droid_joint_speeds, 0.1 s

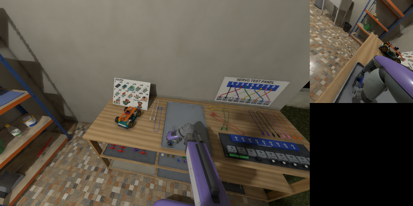R joints -4 73 49 39 -74 -98, 539 145 833, 0 1 -100, 0 100 1, 17, tips 15 19 122, 16 70 123, 7 32 74, -8 29 67, -16 30 59. Torso joints 691. Base. Camera 39 187 1680, 75 13 -65, 17 -99 0

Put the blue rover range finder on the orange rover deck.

[-0.35, 0.19, 0.035, -0.01, 0.12, 0.47, 0.98, 0.000, 0.000, 0.000, 0.000, 0.000, 0.000, 0.000, 0.000, 0.000, 0.000, 0.000, 0.000, 0.000, 0.000, 0.000, 0.000, 0.000, 0.000, 0.00]
